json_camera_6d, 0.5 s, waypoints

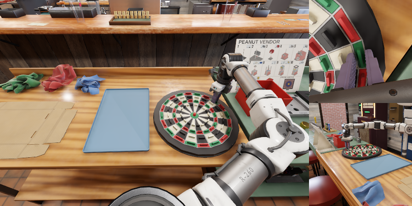R 328 -17 725, 0 72 70, 80 -42 43, 17. Base. Camera 526, 0 -72 -69
{"arm": {"position": [0.328, -0.017, 0.725], "rotation": [-0.600, -0.559, 0.572, 0.800, -0.418, 0.431], "gripper": 0.017}, "base": [0.000, 0.000, 0.000]}

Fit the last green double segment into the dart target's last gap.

{"arm": {"position": [0.328, -0.027, 0.714], "rotation": [-0.600, -0.558, 0.573, 0.800, -0.415, 0.433], "gripper": 0.018}, "base": [0.000, 0.000, 0.000]}
